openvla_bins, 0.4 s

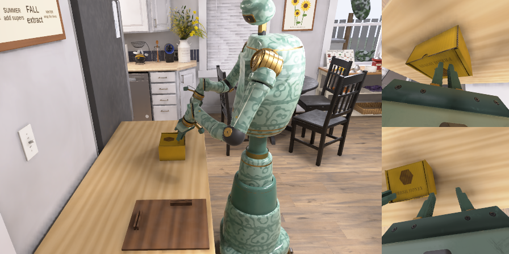R -22 -77 1598, -48 80 34, -1 -39 92, 50. L -61 60 1437, -36 67 65, -65 32 -69, 12. Base. Camera 1597, -3 -92 -39

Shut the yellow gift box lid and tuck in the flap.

128 128 128 128 128 128 116 136 118 68 128 128 128 100 128 128 128
